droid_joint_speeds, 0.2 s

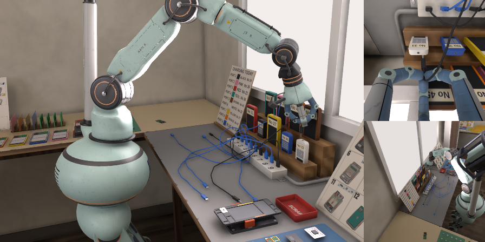R joints 35 33 83 19 42 -102, 544 -328 175, 33 -3 -94, 54 83 17, 1, tips 0 -10 133, 4 4 133, -9 3 131. Torso joints 298. Base. Camera -208 -1157 515, 34 89 -29, 93 -37 -4

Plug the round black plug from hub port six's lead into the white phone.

[0.03, 0.05, -0.07, 0.01, 0.03, -0.03, 1.00, 0.000, 0.000, 0.000, 0.000, 0.000, 0.000, 0.000, 0.000, 0.000, 0.000, 0.000, 0.000, 0.00]
